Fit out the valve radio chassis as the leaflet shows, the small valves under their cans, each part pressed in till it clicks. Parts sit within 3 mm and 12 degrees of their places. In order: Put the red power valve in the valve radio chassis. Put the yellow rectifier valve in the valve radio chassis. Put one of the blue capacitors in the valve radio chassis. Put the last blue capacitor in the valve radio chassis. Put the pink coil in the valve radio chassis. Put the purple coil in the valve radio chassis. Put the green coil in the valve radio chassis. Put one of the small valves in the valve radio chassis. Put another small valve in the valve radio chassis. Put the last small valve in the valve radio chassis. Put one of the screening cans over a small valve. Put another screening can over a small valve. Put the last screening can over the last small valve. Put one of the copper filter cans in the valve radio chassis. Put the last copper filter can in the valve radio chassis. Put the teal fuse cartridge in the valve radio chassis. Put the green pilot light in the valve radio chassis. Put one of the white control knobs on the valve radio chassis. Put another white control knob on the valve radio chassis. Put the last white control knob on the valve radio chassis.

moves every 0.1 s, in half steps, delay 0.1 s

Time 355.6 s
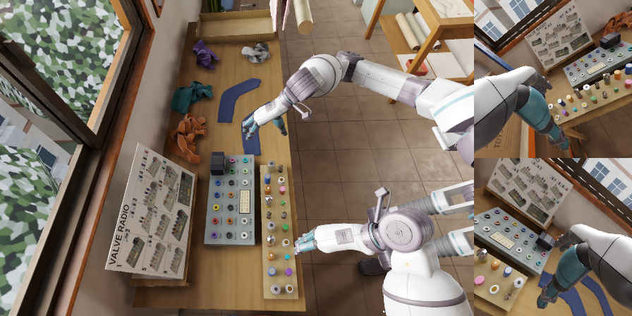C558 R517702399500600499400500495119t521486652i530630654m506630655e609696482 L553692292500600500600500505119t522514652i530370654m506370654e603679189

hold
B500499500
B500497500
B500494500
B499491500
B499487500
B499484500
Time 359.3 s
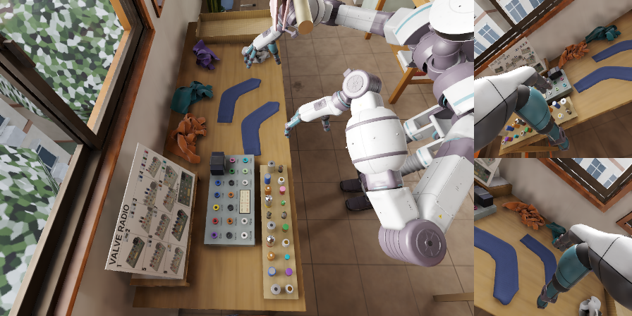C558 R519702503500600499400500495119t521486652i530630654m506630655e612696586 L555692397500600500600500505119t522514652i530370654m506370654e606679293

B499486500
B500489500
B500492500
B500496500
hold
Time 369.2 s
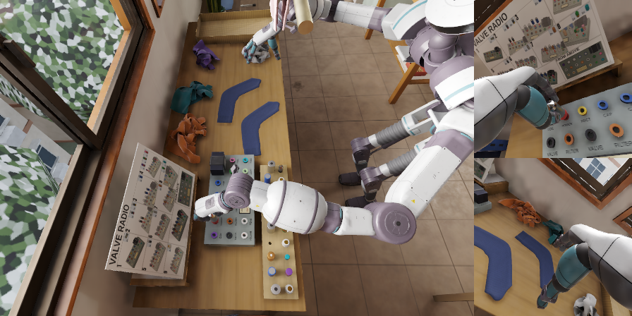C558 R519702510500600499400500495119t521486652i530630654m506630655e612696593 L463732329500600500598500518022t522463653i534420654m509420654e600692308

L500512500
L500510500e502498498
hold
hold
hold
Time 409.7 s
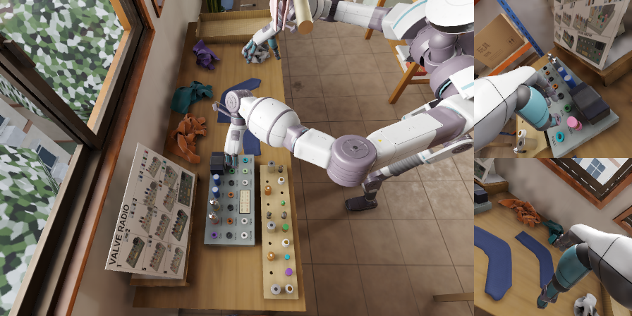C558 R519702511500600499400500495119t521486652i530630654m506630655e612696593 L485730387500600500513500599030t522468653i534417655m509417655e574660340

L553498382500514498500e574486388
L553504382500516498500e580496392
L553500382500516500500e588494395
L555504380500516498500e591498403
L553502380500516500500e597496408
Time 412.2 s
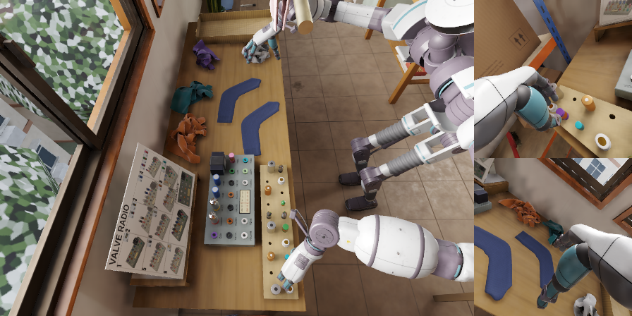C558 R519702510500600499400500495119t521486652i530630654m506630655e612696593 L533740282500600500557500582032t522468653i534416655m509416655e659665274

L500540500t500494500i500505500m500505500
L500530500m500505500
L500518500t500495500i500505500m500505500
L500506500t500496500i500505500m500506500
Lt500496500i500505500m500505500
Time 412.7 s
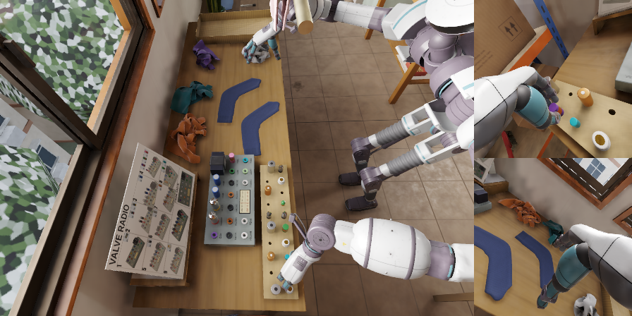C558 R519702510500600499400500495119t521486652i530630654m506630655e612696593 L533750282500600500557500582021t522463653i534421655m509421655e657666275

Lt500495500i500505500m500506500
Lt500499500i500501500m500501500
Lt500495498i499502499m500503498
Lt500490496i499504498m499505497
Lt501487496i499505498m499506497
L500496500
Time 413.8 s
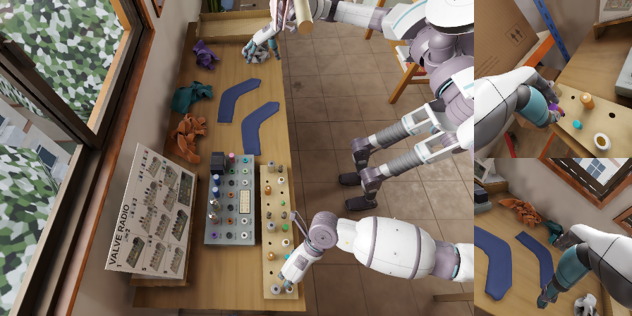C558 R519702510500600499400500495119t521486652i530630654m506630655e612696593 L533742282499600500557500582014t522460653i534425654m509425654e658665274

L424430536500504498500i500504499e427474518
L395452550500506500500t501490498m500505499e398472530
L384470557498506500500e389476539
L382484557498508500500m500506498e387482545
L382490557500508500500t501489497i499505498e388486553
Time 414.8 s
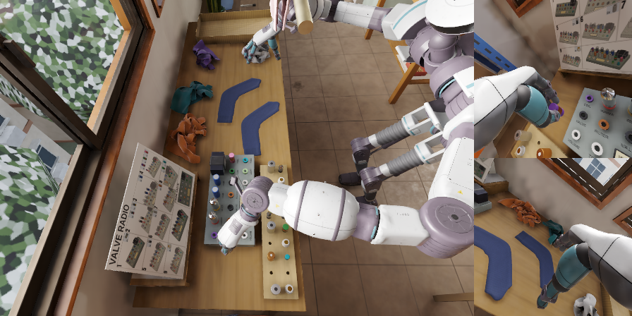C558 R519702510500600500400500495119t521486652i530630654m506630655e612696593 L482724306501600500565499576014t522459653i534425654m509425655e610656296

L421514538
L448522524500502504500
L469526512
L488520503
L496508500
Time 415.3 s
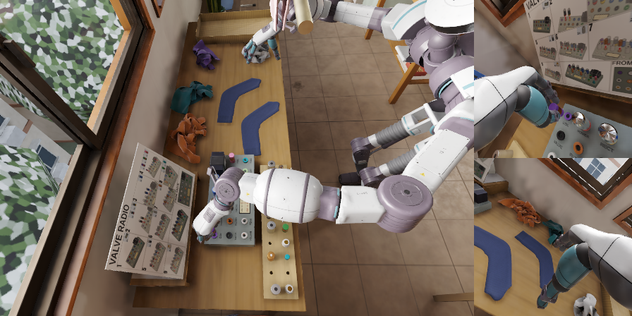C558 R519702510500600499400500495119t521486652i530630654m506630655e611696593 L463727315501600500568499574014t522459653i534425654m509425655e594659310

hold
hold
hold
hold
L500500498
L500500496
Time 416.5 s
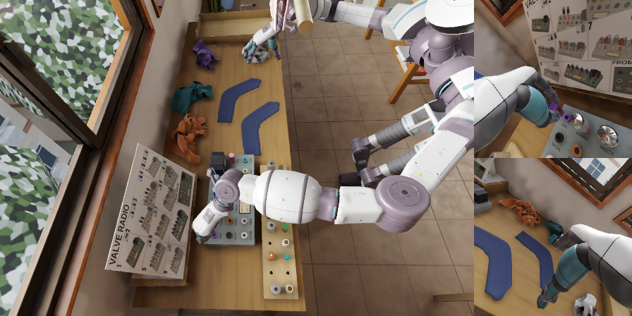C558 R519702510500600499400500495119t521486652i530630654m506630655e612696593 L463729315499600500568500574014t522459653i534425654m509425655e594660310

L498536500e496508504
L500526500
L500518500
L502514502
L500510500
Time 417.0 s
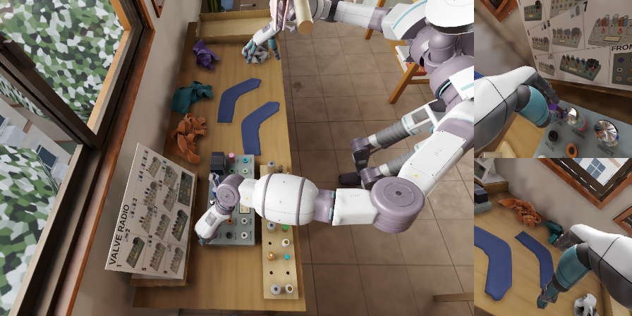C558 R519702510500600499400500495119t521486652i530630654m506630655e612696593 L463738315500600499568501574014t522459653i534425654m509425655e593663311

hold
Lt501493498i499503499m500505498
hold
hold
L500510500t501486496i499506498m499507497
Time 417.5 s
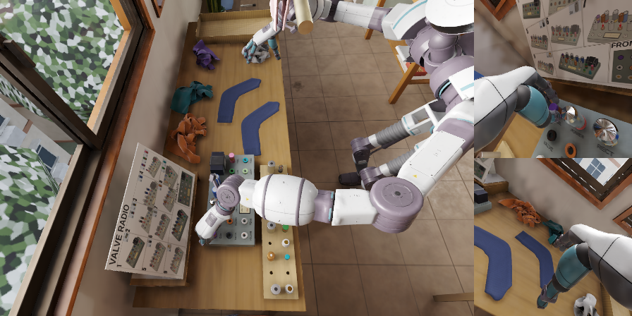C558 R519702510500600499400500495119t521486652i530630654m506630655e612696593 L463739315500600499568501574014t522460653i534425654m509425655e593664311

L500520500t502479493i498510497m499511495
L500526500t502476492i498511496m499512495
L500530500t503474490i498512495m499513494
L500532498t503471489i498514495m499514494
L500528498t503469488m499515494
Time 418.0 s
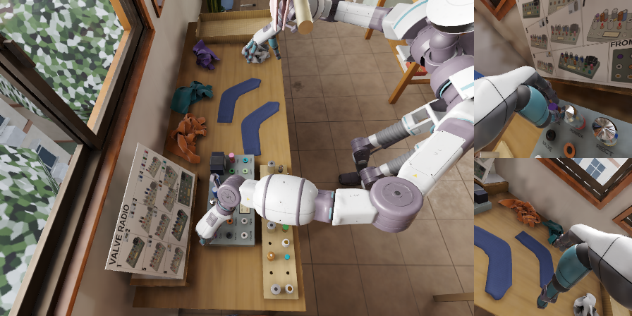C558 R520702511500600499400500495119t521486652i530630654m506630655e612696593 L463740315499600499568501574012t522459653i534426654m509426654e593665311

L500520498
L500510498t503471489m499514494
L500502498t503474490i497512496m500513494
L500498498t502476491i497510496m500511495
L500496498t502478493i498509497m500510496
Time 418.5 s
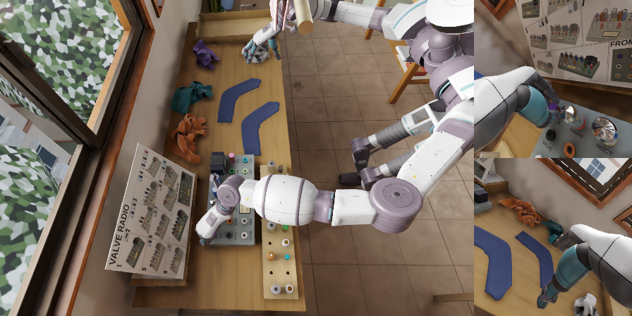C558 R519702510500600499400500495119t521486652i530630654m506630655e612696593 L463740315499600499568501574012t522459653i534426654m509426654e593665311

Lt502480493i498509497
Li498508497m499509496
Lt501482494
L500498498t501487496i499506498m500506497
L500500498t500496499i500502499m500502499
L500502498t501500500i501500500m501500500
Lt500501500i500499500m500499500
Li500499500m500499500
Li500498500m500498500
L502498500t500502500i500497500m500496500
L506482500t500505500i500493500m500493500
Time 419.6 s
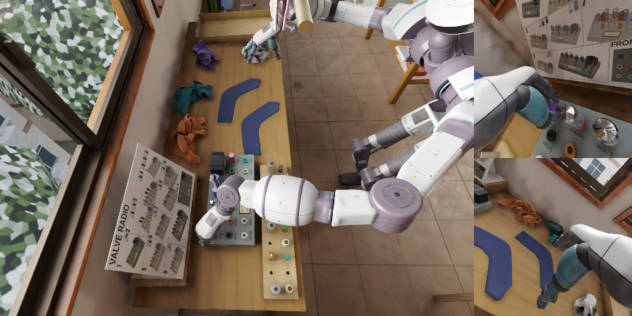C558 R519702510500600499400500495119t521486652i530630654m506630655e612696593 L463740315500600499568501574018t522462653i534424654m509423654e593665311

L516464501t499506500e513478485
L538454503500498500500t499504500e530468470
L565458507500496500500e547472454
L593472509500494498500t500501500i499499500m500499500e566482441
L613488510502492498500e575486436
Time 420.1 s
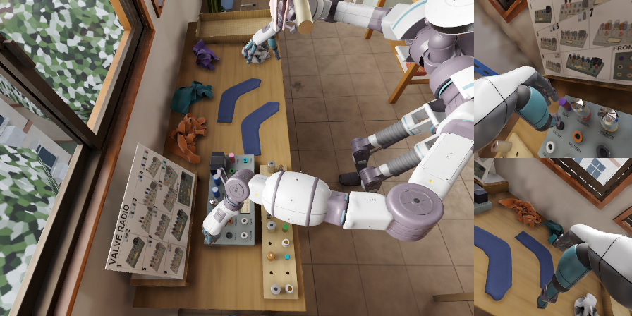C558 R519702510500600499400500495119t521486652i530630654m506630655e612696593 L473731316499600499566502575029t521467653i534417654m509417654e600660305

L623500511502488498500e580494438
L625504513502488498500e580496444
L627508512502488496500e576502450
L625504513502488496500e579500454
L625512513502488496500e573506460
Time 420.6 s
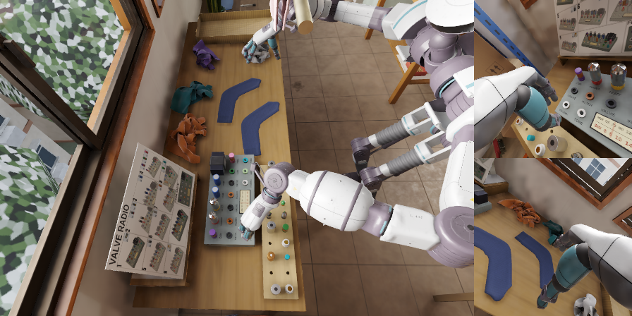C558 R519702510500600499400500495119t521486652i530630654m506630655e612696593 L505731319498600499558501581031t521468653i533416654m509416654e621658289

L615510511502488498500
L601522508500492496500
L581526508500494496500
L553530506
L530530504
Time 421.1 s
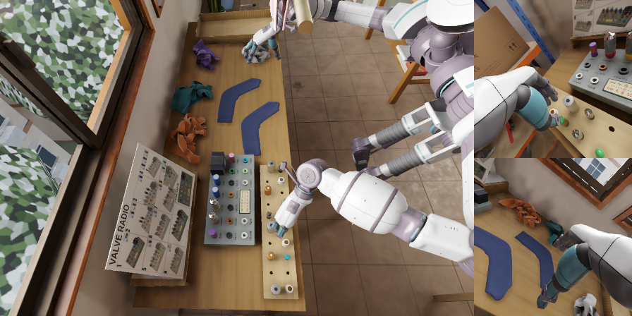C558 R519702510500600499400500495119t521486652i530630654m506630655e612696593 L531735322499600499552501586031t521468653i533416654m509416654e638661280

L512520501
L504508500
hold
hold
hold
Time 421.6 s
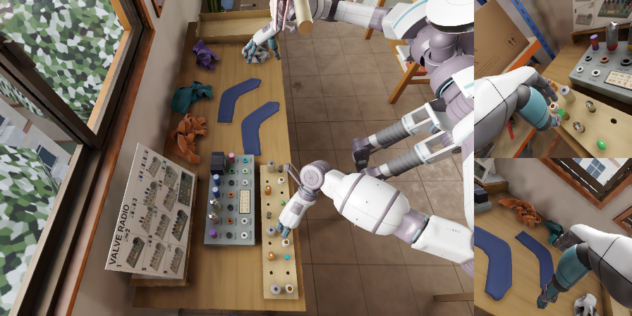C558 R519702510500600499400500495119t521486652i530630654m506630655e612695593 L534738322500600499552501586031t521468653i533416654m509416654e640662279

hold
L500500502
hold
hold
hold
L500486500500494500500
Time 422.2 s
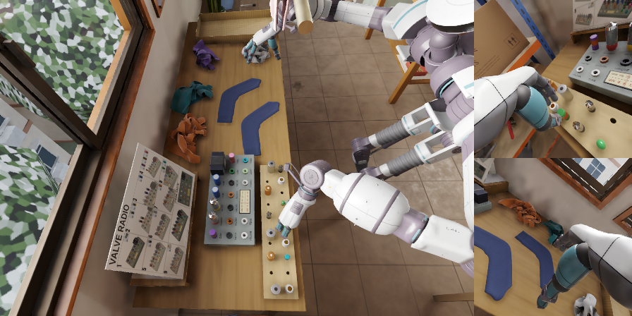C558 R519702510500600499400500495119t521486652i530630654m506630655e612696593 L534738322500600499552501586031t521468653i533416654m509416654e640662279

L500474500500490500500e492486503
L498480500500488500500
L498498500500488500500
L498514500500488498500
L500524498500490498500
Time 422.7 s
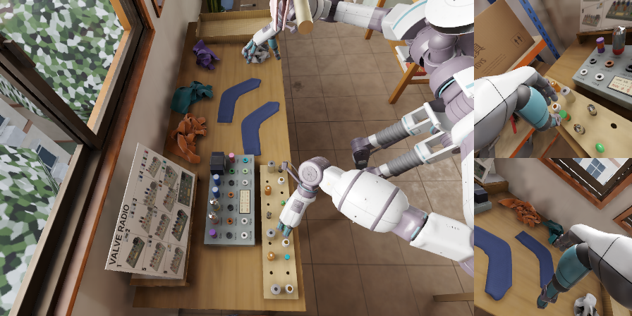C558 R519702511500600499400500495119t521486652i530630654m506630655e612696593 L534735322499600500545501590031t521468653i533416654m509416654e638661280

L500518498500494500500
hold
hold
hold
hold
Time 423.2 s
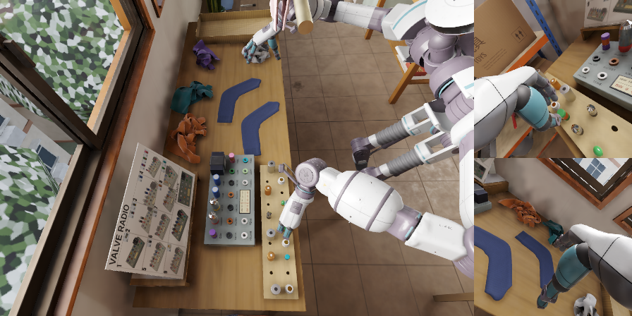C558 R519702510500600499400500495119t521486652i530630654m506630655e612696593 L534738322500600500540500592031t521468653i533416654m509416654e637662281

L500514500
L500528500
L500540500
L500544500t500498500m500501500
L500540500t500495500i500503500m500504500
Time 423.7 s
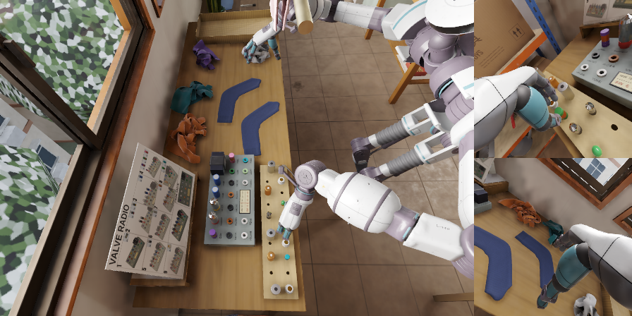C558 R519702510500600499400500495119t521486652i530630654m506630655e612696593 L534743322500600500540500592031t521468653i533416654m509416654e636663281

L500530502e494504502
L500516502t500496500m500504500e498498500
L500504500t500496500i500503500m500504500e496496502
Li500503500m500504500
Lt500496500i500503500m501504500
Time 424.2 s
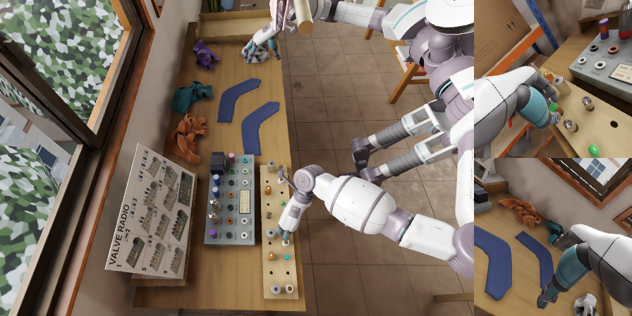C558 R519702510500600499400500495119t521486652i530630654m506630655e612696593 L534750322500600500540500592021t522462653i533420654m509421654e634664282

Lt500496500i500503500m501505500
Lt500501500i500503500m500499500
L500502500i500504501
Lt500496499i500499500m499502499
Lt500490498i500501499m500505499
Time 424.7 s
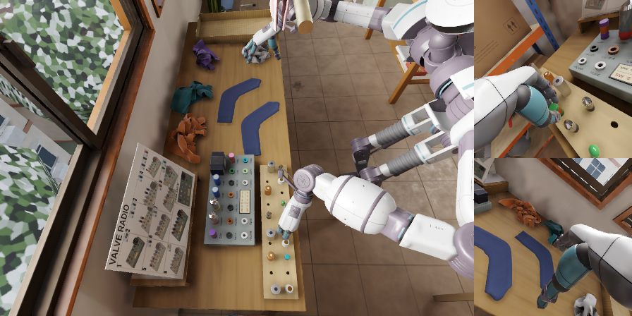C558 R519702510500600499400500495119t521486652i530630654m506630655e612696593 L534749322500600500540500592018t522462653i533423655m509423655e634664282

Lt500491498i500500499
Li500502499
Lm500505498
Lt500493498i499503499
Lt500492498
hold
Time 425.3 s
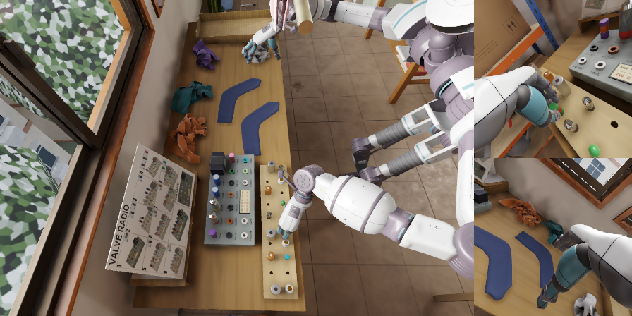C558 R519702510500600499400500495119t521486652i530630654m506630655e612696593 L534750322500600500540500592015t522459653i533423654m509424655e634664282

hold
L500478500
L500454500
L494428506t500491498i500503499m499506498
L485416517
L461416547500498500500e453466522
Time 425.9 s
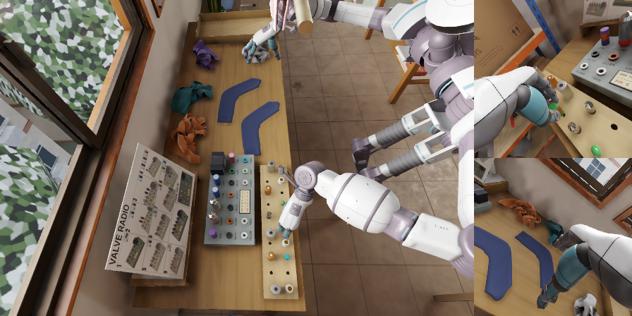C558 R519702510500600499400500495119t521486652i530630654m506630655e612696593 L534743322500600500540500592015t522459653i533423654m509424655e636663281

L437434575500496498500t500490497i499504499m500507497e415464543
L419456596500494498500e390472560
L412476605500494498500e383482573
L410488607500494500500e384488583
L412490605500494500500e390492589
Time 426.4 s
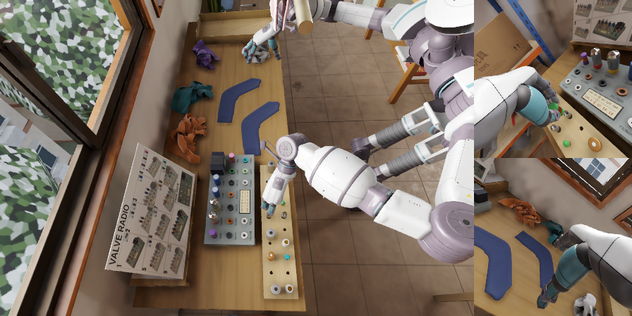C558 R519703510500600499400500495119t521486652i530630654m506630655e611696593 L517726342500600500537500593014t522458653i533423654m509424655e614656293

L414490605500494500500e393494598
L414492605498492500500e403496602
L412490605498494502500e410496607
L415498603500494502500e418504608
L428508588e433512597
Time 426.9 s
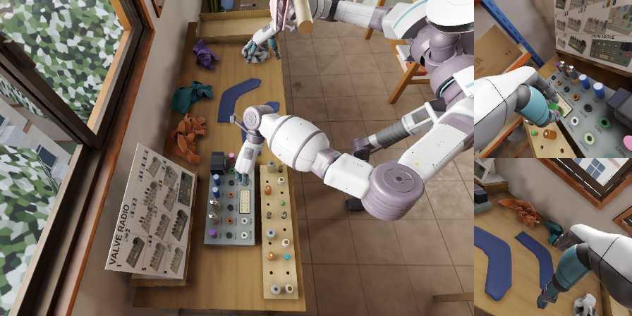C558 R519702510500600500400500495119t521486652i530630654m506630655e612695593 L494723369501600500531500595014t522459653i533423654m509424655e587654319

L439508571500496502500e448510584
L459520547e466514559
L478530528e481516536
L489518511
Lt499493498i500502499m500505498
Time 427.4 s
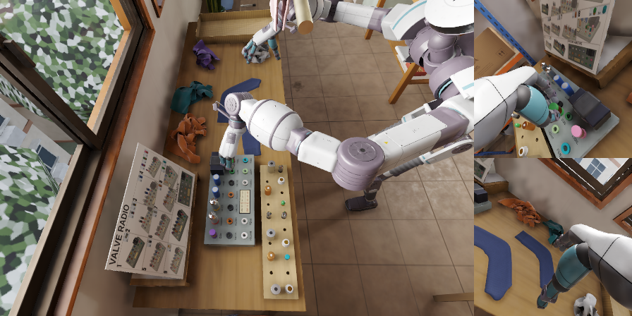C558 R519702511500600499400500495119t521486652i530630654m506630655e612696593 L480728386501600500528500596014t522459653i533423654m509424654e574657339

hold
hold
L500518498i500502500
L500536498
L500544498
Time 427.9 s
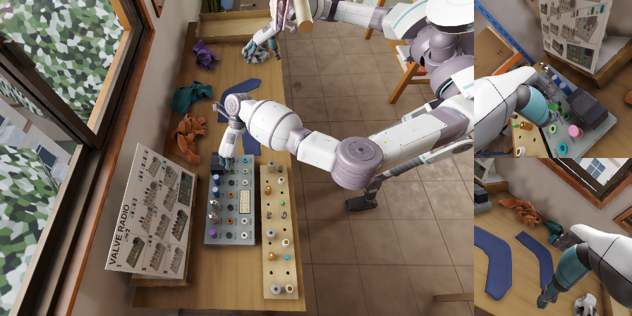C558 R519702510500600499400500495119t521486652i530630654m506630655e612696593 L479729386500600500528500596014t522459653i534423654m509424655e574658340

L498534500
L500526500t500492498i499503499
L500518500m500506498
L500512500
L500510500
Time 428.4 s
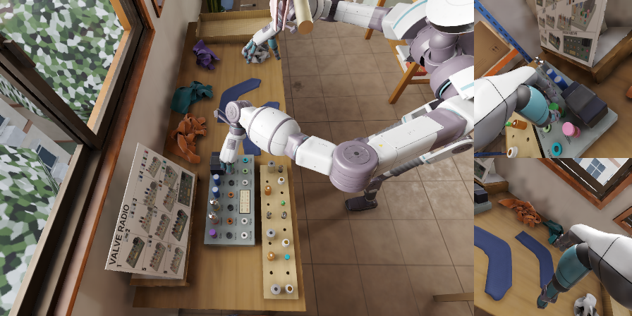C558 R519702510500600499400500495119t521486652i530630654m506630655e612696593 L479738386501600500528500596014t522459653i533423654m509424655e574663340

hold
hold
hold
L500510500t500485495i499506498m499509496
L500520500t502476491i499510497m499513494e498504502
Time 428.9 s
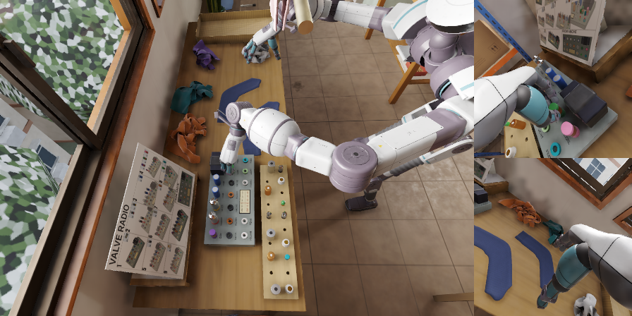C558 R519702510500600499400500495119t521486652i530630654m506630655e612696593 L479739386500600500528500596014t522459653i533423654m509425655e574664340

L500524500t502473490i499511497m499514494e496506504
L500530500t502470488i498512496m499515493e498512502
Li498513496m499516493e500508502
Lt503470488m499515494
L500520498
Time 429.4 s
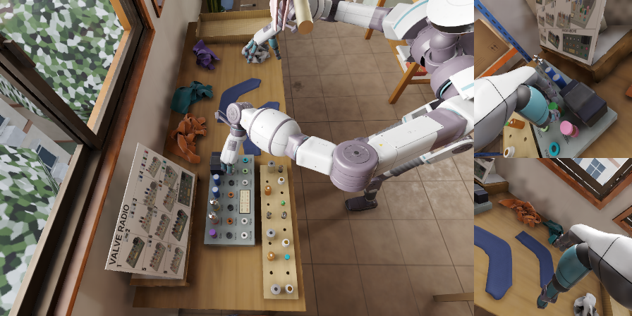C558 R520702510500600499400500495119t521486652i530630654m506630655e612696593 L479740386499600500528500596012t522458653i534425654m509425654e573664340

L500510498
L498502498t502473490i498511497m499513495
L500496498t502475491i498510497
Lt502477492i498509497m499511495
Lt501481493i498507497m500509496
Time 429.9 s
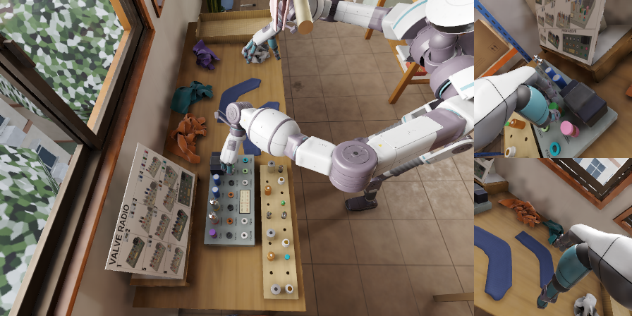C558 R519702510500600499400500495119t521486652i530630654m506630655e612696593 L479740386500600500528500596012t522458653i534424654m509425654e574663340

L500498500t501482494i498506498
Lm500508497
Lt501487496i499505499m500507498
L500500500t500495499i500502499m500503499
L500502500t500501500i501500500m500500499
Li500499500
Lm500499500
L500502500t500500499i500499500m500499500
L500498500t500502499i500497499m500497500
L506482500t500507500i500493500m500493500
L514464501t499507500i500493500m500493500
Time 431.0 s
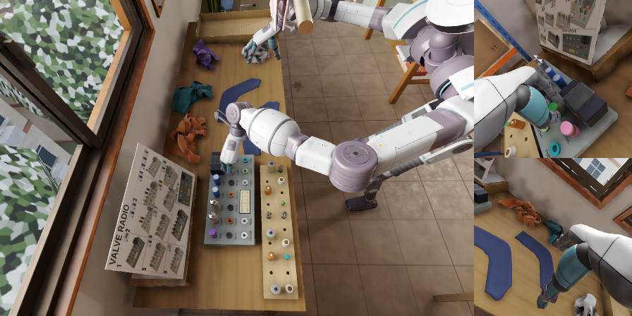C558 R519702510500600499400500495119t521486652i530630654m506630655e612696593 L479740386500600500528500596018t522461653i534422654m509423654e574663340

L536456501t499505501i500496501m500496501
L562462503500498500500t499501500i500501500m500500501e519472464
L589476505500496500500t500499500i500503500m500502500
L607486508500496498500e529470454
L617500507500496498500e531456456
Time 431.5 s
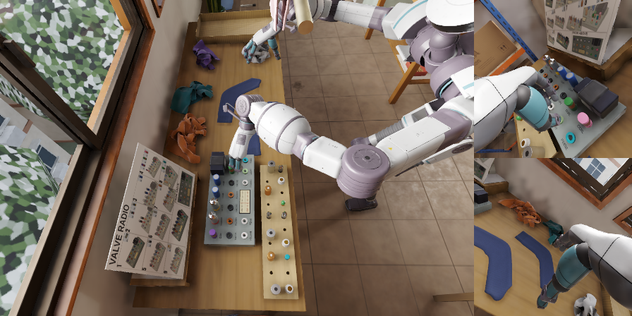C558 R519702510500600499400500495119t521486652i530630654m506630655e612695593 L492731387499600500527500596029t521467653i534417654m509417655e578658332

L621504507500494498500e529444464
Re500500502 L621510507500494496500e528446472
L613512508502494496500e524456476
L597520505e517482483
L577524504500496496500e511498485
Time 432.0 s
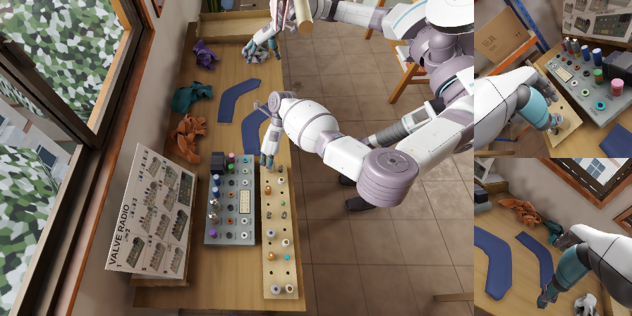C558 R519702510500600499400500495119t521486652i530630654m506630655e612696594 L522732389498600500523500597027t522466653i534418654m509418654e586646323

L552530502
L530530502
L512520501
hold
hold
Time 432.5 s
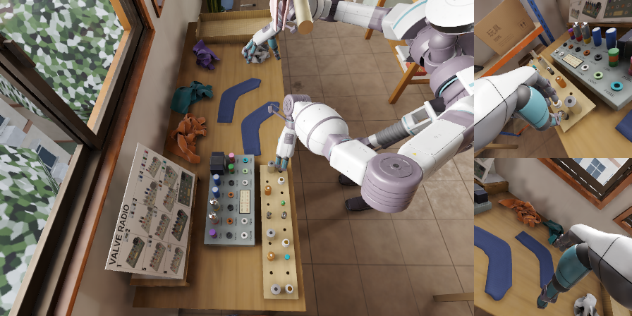C558 R519702510500600499400500495119t521486652i530630654m506630655e612696594 L535738390500600500521500598027t522466653i534418654m509418654e587648320

hold
L500516500
L500532500
L500544498
L498544498m500501500
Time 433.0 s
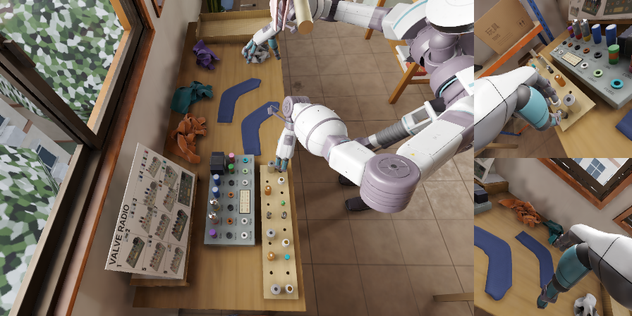C558 R519702510500600499400500495119t521486652i530630654m506630655e612696594 L535741390500600500521500598027t522466653i534418654m509418654e587650321

L500542500t500497500i500504500m500505500e494514504
L500532502
L500516502t500496500m500505500
L502508500t500497500i500504500m500505500
Lt500497500m500505500
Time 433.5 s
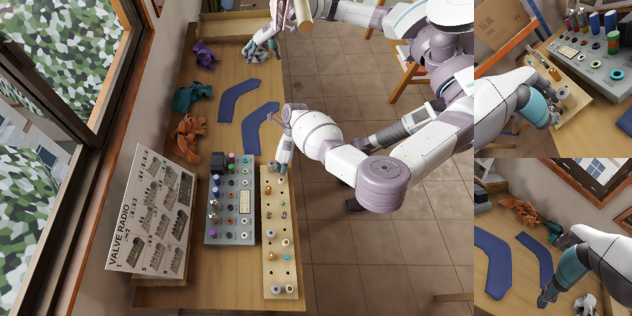C558 R519702510500600499400500495119t521486652i530630654m506630655e612695594 L534750390500600500521500598020t522463653i534422654m509423654e585654322

L500500498t499497500i500504500m500505500
Lt499497500i500504500m500505500
Lt499501500i500504500m500500499
Li500504500m500499499
Lt500501500i500505500
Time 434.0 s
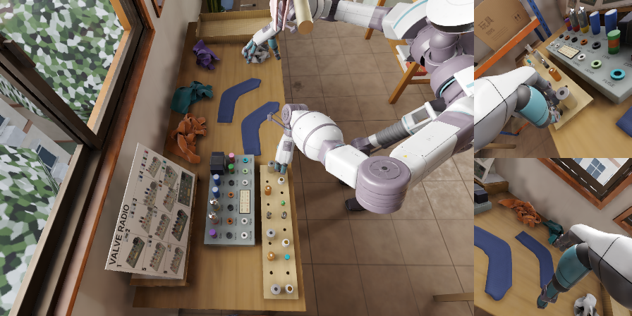C558 R519702510500600499400500495119t521486652i530630654m506630655e612695594 L534750389500600500521500598013t521461653i534427654m509428655e585654322

Lt501495499i499500500m500503500
Lt501491498i499500499m500505499
Lt501492498m500504499
Li500502499
Lt500493498m499504498
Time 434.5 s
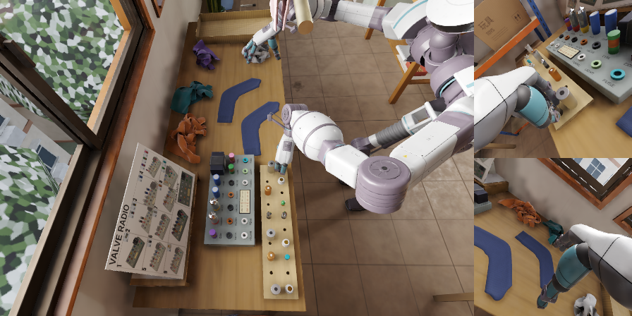C558 R519702510500600499400500495119t521486652i530630654m506630655e612695594 L534750389500600500521500598011t522460653i534428654m509428655e585654322

Li499504499m499505498
Lt500493498
hold
Lt500492498
L500498500
